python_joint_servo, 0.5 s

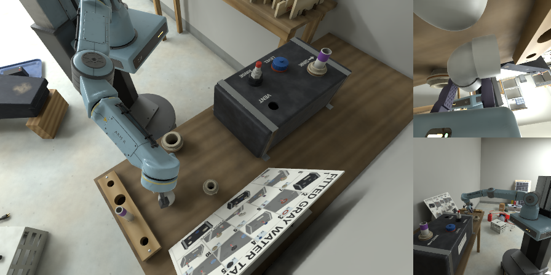R joints 62 89 65 42 156 -132 56, 463 -470 68, -47 18 -87, -50 -86 9, 42. Torso joints 526. Camera 732 -648 729, -20 47 -86, 93 37 -1
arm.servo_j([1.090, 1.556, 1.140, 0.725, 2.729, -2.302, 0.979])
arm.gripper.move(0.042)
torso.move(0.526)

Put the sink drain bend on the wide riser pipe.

arm.servo_j([1.055, 1.544, 1.408, 0.814, 2.878, -2.396, 1.001])
arm.gripper.move(0.033)
